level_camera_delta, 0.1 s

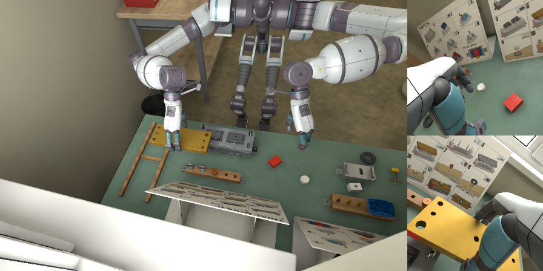R -187 791 552, 0 100 0, -26 0 -97, 90, tips 22 4 154, 33 115 155, 9 115 155. L 268 787 508, 0 100 0, -28 0 96, 41, tips 22 -16 146, 22 -100 148, 8 -54 93. Base. Camera 925, -9 82 57, 99 11 0

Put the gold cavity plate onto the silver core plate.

R558495511500500500485t501526499i499487501m500487499 L500499501500500500501t500500500i500500500m500500500 B500500500
